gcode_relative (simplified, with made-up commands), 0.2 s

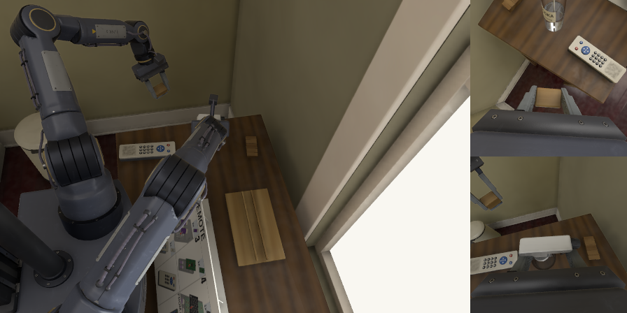R 425 389 166, 12 66 -74, 98 -18 0, 62. L 283 601 137, 24 -28 -93, -88 -48 -8, 47. Base. Camera 284 -318 1069, 18 53 -83, 97 -22 7

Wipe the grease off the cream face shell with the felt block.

T1 G91 G1 X-0.3 Y0.4 Z-0.1 A0.3 B0.0 C0.1 S58.6
T2 G91 G1 X-39.1 Y-26.1 Z-11.7 A-4.9 B-1.3 C-5.2 S37.8
